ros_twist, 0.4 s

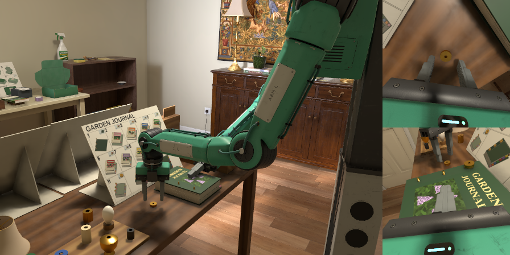R 456 -36 60, 39 87 -31, 91 -41 -1, 0. L 540 143 40, -1 -1 -100, -95 -31 1, 46. Base. Camera 131 1123 612, 26 -92 -29, -96 -28 3

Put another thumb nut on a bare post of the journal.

right_twist: {linear: {x: 0.000, y: 0.000, z: 0.000}, angular: {x: 0.00, y: 0.00, z: 0.00}}
right_gripper: {position: 0.000}
left_twist: {linear: {x: 0.002, y: -0.002, z: -0.012}, angular: {x: 0.00, y: 0.00, z: 0.00}}
left_gripper: {position: 0.046}
cmd_vel: {linear: {x: 0.000, y: 0.000}, angular: {z: 0.000}}
